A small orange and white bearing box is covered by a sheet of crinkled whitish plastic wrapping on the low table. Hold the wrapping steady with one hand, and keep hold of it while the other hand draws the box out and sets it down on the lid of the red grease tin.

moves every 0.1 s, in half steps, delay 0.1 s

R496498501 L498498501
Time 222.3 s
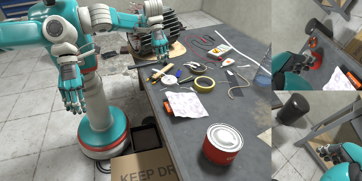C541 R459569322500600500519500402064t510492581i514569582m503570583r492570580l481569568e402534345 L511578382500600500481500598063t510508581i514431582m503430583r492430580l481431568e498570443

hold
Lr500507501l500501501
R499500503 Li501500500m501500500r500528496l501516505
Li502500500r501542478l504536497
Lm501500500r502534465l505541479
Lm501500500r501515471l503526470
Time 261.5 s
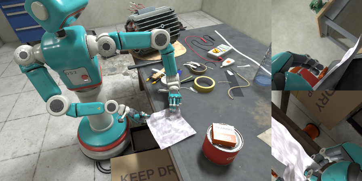C541 R500635358597479489521598498000t511527581i516536582m504535582r494527541l486526537e412611361 L524631362491567426508575566025t510487582i515452583m504452583r493474544l486474540e515576415

L498496501t500495500i500505500m500505500
Lt500495500i500505500m500505500
L496496501t500495500i500505500m500505500
L497496503t500495500i500505500m500505500
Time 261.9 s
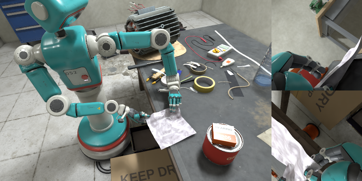C541 R500635358597479489521598498000t511527581i516536582m504535582r494527541l486526537e412611361 L524631362491567426508575566011t510480582i515459583m504459583r493474544l486474540e515575415

L499496503i500502500m500502500
Lt500494498i500504499m500503499l500500499
Lt500498500i500501500m500501500
Lt500496499i500503499m500502499
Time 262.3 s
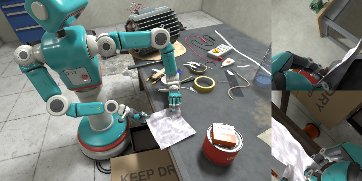C541 R500635358597479489521598498000t511527581i516536582m504535582r494527541l486526537e412611361 L524631362491567426508575566002t510475581i515463583m504463582r493474543l486474539e515575415

Lt501492497i499504498m499504498r500500499l501500499
Lt500498500i500502500m500503500r500500501l501500500
Lt499499501i500503501m500503501
Lm500503501r500500501
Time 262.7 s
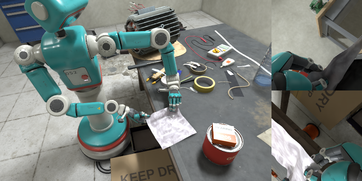C541 R500635358597479489521598498000t511527581i516536582m504535582r494527541l486526537e412611361 L524631362491567426508575566000t510473582i515465583m504465582r493474544l486474539e515575415

Lt500496500i500505499m500505500
Lt500495500i500506498m500505500
Lt500494499m500506499
Lt500493499
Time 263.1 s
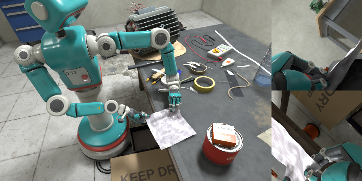C541 R500635358597479489521598498000t511527581i516536582m504535582r494527541l486526537e412611361 L524631362491567426508575566000t510474583i517468583m505467584r493474544l486474539e515575415

Lt500492498i498504499m499506498r500500499
Ll500500499
Li498504498r500500498
Lm499505497
hold
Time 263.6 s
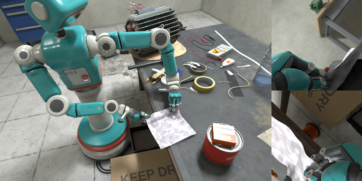C541 R500635358597479489521598498000t511527581i516536582m504535582r494527541l486526537e412611361 L524631362491567426508575566000t510475584i516469582m505469584r494474542l486474538e515575415

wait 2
Rt499499500i500501500m500501500r500500501 L498496501
R496498500t499491501i500508501m500509501r500500502l501500501
R494498500t499484501i500515501m500516501r500500503l501500502 L498494501
R491498499t500484500i500515500m500516500r500500501l500500501
R485498495t500489500r500500501l500500501 L498494501
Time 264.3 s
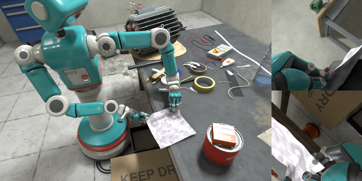C541 R499635358597479489521598498020t510516582i516546583m505546583r494527543l486526539e411611361 L524630362491567426508575566000t510475584i516470582m505469584r494474542l486474538e515574415

R477498489 L497494503500498500500
R463498482 L498494511500486500500
R450498474 L499496522500472500500
R442498470 L500496528500466500500
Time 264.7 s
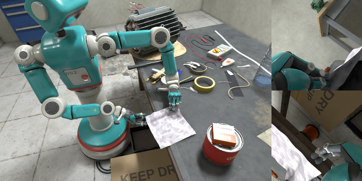C541 R492635354597479489521598498035t510508582i516553582m504553583r494527543l486526539e404611356 L525630364498567426501575567000t510475584i516470582m505469584r494474542l486474538e515572416

R442498470 L498498529500464500500
R447498473 L499498526500464500500
R457500477 L499498526499464498500
R472500487 L498498524499466498500
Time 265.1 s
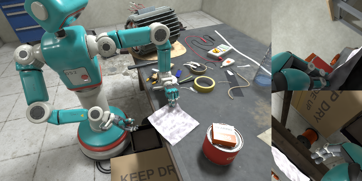C541 R482635349597479489521598498035t510508582i516553582m504553583r494527543l486526539e394610352 L525629369515567427486575565000t510475584i517469582m505469584r494474542l486474538e515570417

R483498494 L500498523500466500500
L499498522500466500500
L499500522500464500500
L498500518500464500500
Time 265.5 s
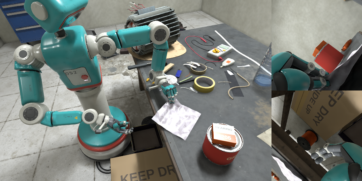C541 R479635347597479489521598498035t510508582i516553582m504553583r494527543l486526539e392610351 L526629374535567434468575559000t510475584i517469582m505469584r494474542l486474538e515570417

L497500516500464500500
L499502515500466500500
L499502515500466500500
L498502511500464500500
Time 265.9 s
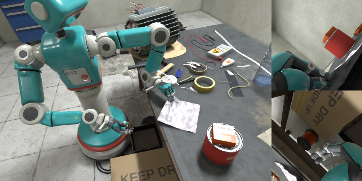C541 R479635347597479489521598498035t510508582i516553582m504553583r494527543l486526539e392610351 L526630377549567444456574550000t510475584i517469582m505469584r494474542l486474538e515572417

L497502510500464500500
L496504508500466500500
L498502505500466500500
L499502503499464498500
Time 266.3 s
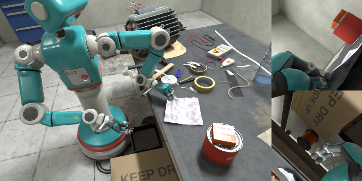C541 R479635347597479489521598498035t510508582i516553582m504553583r494527543l486526539e392610351 L526631379562567460443574536000t510474584i517469582m505469584r494474542l486474538e515577416

L498504501499466498500
L498502501500480500500
hold
hold
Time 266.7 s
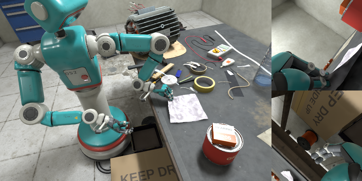C541 R479635347597479489521598498035t510508582i516553582m504553583r494527543l486526539e392610351 L527632380568567470439574527000t510474584i517469582m505469584r494474542l486474538e515580414

hold
L496498501t500494499i499501500m500501499
Lt499504500i502491502m501491500
L496498501t500516500i501480502m501480500r500500501l500500501
L497498503t500520499i500479501m500479499
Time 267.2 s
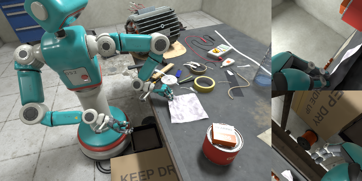C541 R479635347597479489521598498035t510508582i516553582m504553583r494527543l486526539e392610351 L526631380568567470439574527014t510482584i518458585m506457584r494474543l486474539e515580414

L493498505t500516498i499482499m499483498r500500501
L491498503i498490498m499491499
L487498505i499495498
L482498509
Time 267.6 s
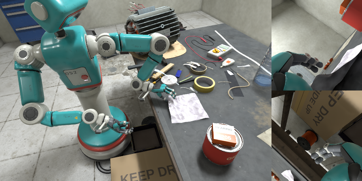C541 R479635347597479489521598498035t510508582i516553582m504553583r494527543l486526539e392610351 L524631381568567470439574527039t510493582i516445583m505444583r494474543l486474539e515581414

L478500510
L480500510e496514506
L488498507e497508510
hold
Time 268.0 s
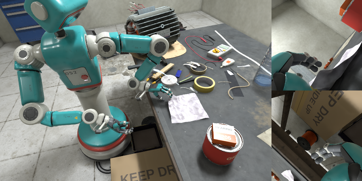C541 R479635347597479489521598498035t510508582i516553582m504553583r494527543l486526539e392610351 L521632382568567470439574527039t510494582i516445583m505444583r494474543l486474539e514583415

L498498501
hold
hold
R498494501 L498494501
R498480501e505472496 L498480501e498486505
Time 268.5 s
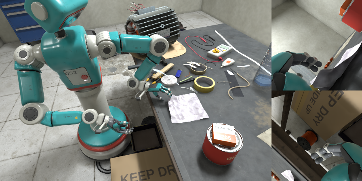C541 R479634347597479489521598498035t510508582i516553582m504553583r494527543l486526539e392610351 L521631382568567470439574527040t510494582i516445583m505444583r494474543l486474539e514583415

R498462501e508444493 L498462501497498499500e497470510
R498448501e510430492 L499450503e497458510
R498444501e509428490 L499444503e499450509
R498448501e509432495 L498448501e499452509
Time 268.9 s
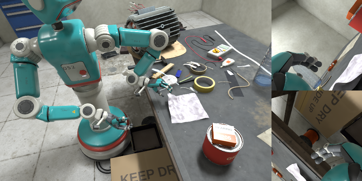C541 R479625347597479489521598497035t510508582i516553582m504553583r494527543l486526539e393597349 L521622382569566470439575525040t510494582i516445583m505444583r494474543l486474539e514574417

R499452503e510438498 L498452501e497456510
R499462503e510446503 L498462501e496466512
R499478503e509462507 L499476503502500499500e494480513
Re506482504 L499492503e495494508
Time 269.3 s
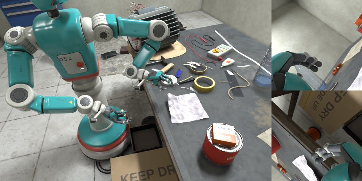C541 R480618347597479489521598497035t510508582i516553582m504553583r494527543l486526539e394586350 L521614382569566471439575526040t510494582i516445583m505444583r494474543l486474539e513567420

hold
hold
hold
hold
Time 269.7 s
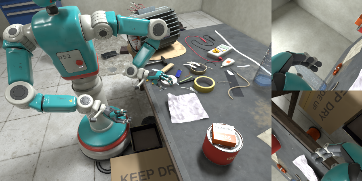C541 R480618347597479489521598498035t510508582i516553582m504553583r494527543l486526539e394585350 L521614382569566471439575526040t510494582i516445583m505444583r494474543l486474539e513567420

hold
hold
hold
R498498501
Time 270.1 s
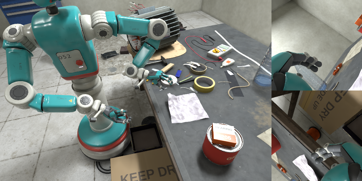C541 R480618347597479489521598498035t510508582i516553582m504553583r494527543l486526539e394585350 L521614382569566471439575526040t510494582i516445583m505444583r494474543l486474539e513567420

L498498501
hold
hold
hold
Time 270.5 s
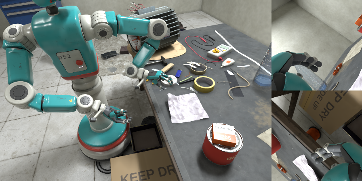C541 R480618347597479489521598498035t510508582i516553582m504553583r494527543l486526539e394585350 L521614382569566471439575526040t510494582i516445583m505444583r494474543l486474539e513567420

done
